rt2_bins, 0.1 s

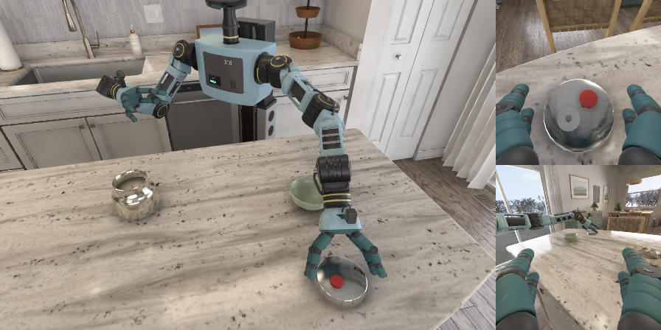R 477 -38 182, 5 100 -7, 100 -5 -5, 112, tips 19 -66 131, 19 66 131, -19 66 131, -19 -66 131. L 637 696 46, 64 43 -64, 55 -83 -1, 112, tips 19 70 128, 19 -71 128, -19 -71 128, -19 71 128. Camera 1033 726 592, -66 -45 -60, -55 84 -2

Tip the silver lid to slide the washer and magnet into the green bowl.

0 128 128 128 128 128 128 0 128 128 128 128 128 128 128 128 128 128 128 128 129 128 127 128 128 128 0 128 128 128 128 128 128 128 128 128 128 128 128
